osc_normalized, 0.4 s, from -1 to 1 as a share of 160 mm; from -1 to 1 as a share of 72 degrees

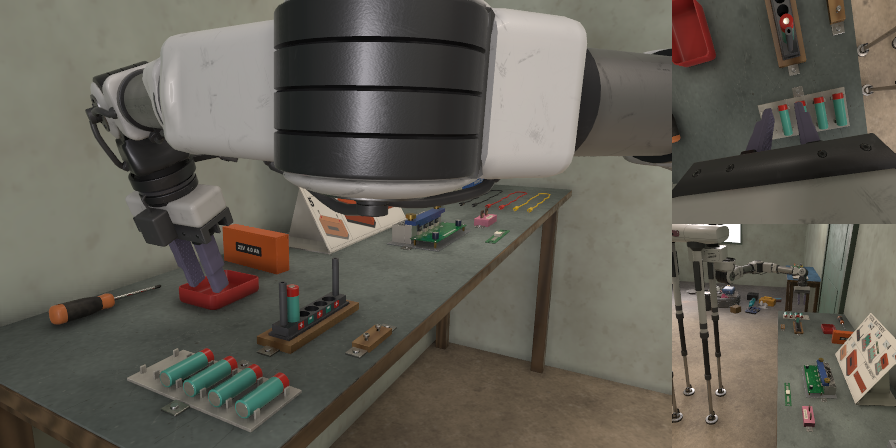R 771 99 125, 0 -36 -93, -100 0 0, 30. Base. Camera 320 520 323, 52 -83 -22, -85 -53 -1

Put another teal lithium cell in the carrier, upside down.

[0.043, 0.210, -0.218, -0.237, 0.001, 0.000, 0.46, 0.000, 0.000, 0.000]
